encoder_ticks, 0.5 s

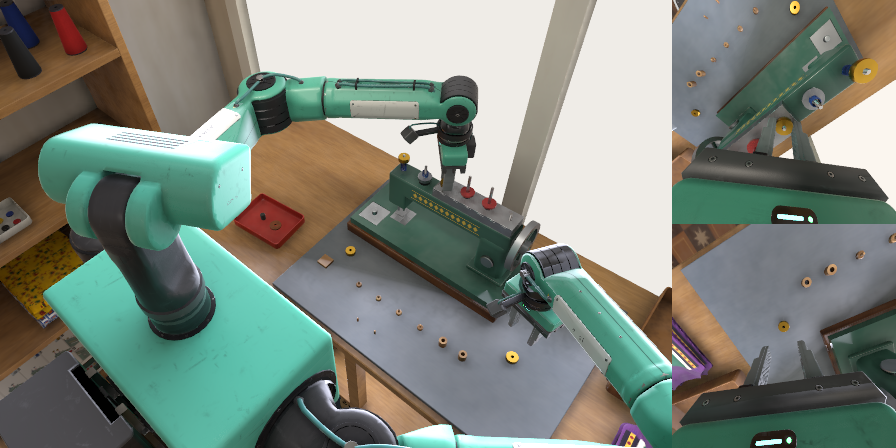R joints 88 54 -102 110 -96 78 -108, 541 -269 140, 0 0 -100, 25 97 0, 40. L joints 91 14 -87 72 90 -93 8, 682 23 256, 0 0 -100, 76 65 0, 23. Torso joints 730. Base. Camera -33 -382 1068, 44 47 -76, 68 -73 -6
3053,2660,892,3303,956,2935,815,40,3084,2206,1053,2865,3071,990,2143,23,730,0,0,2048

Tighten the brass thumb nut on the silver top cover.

3047,2658,888,3301,950,2928,815,40,3072,2205,1062,2863,3063,987,1441,0,736,0,0,2048
